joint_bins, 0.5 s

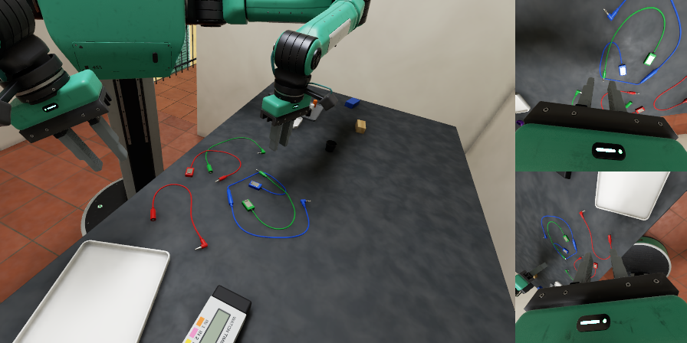R joints 93 39 -87 107 98 -71 76, 570 -72 184, 7 39 -92, -14 -91 -40, 32. L joints 105 58 -109 117 -86 81 -106, 512 287 114, 0 1 -100, 29 -96 -1, 26. Torso joints 589. Camera 972 -39 468, -67 41 -63, 43 90 13

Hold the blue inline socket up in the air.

117 114 124 142 103 167 168 74 110 124 116 134 105 108 150 60 128
